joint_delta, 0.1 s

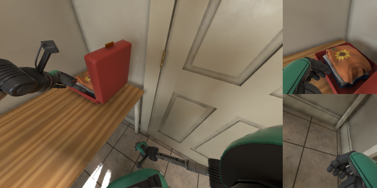R joints 10 25 -56 67 -4 -19 44, 312 -102 431, -12 4 -99, 92 39 -9, 59, tips 15 10 124, 21 84 126, 4 84 125, -13 85 121, -27 86 109. L joints 54 52 -42 127 36 -83 100, 535 140 993, 30 -49 -82, -84 -55 2, 85, tips 15 4 125, 21 -96 126, 4 -96 126, -12 -97 122, -28 -97 106. Torso joints 227. Base. Head -17 38. Camera 145 -25 1279, 66 -23 -72, -29 -96 4

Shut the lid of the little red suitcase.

R500500500500500500500501t500500500i500500500m500500500r500500500l500501500 L476505493559405494572499t500500500i500500500m500500500r500500500l500500500 B500500500 E501500
